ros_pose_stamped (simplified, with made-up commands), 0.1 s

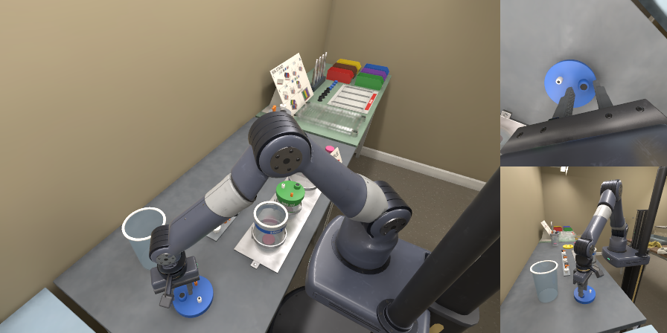R 446 355 903, 0 1 -100, 62 78 1, 38. Base. Camera 114 561 1636, 39 -67 -63, -86 -52 2
pose: {position: {x: 0.4456, y: 0.3549, z: 0.9029}, orientation: {x: 0.330, y: 0.944, z: 0.003, w: 0.001}}
gripper: {position: 0.0379}
base: {forward: 0.0000, left: 0.0000, turn_left: 0.000}

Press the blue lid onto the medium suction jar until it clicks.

pose: {position: {x: 0.4468, y: 0.3536, z: 0.8881}, orientation: {x: 0.331, y: 0.944, z: 0.003, w: 0.000}}
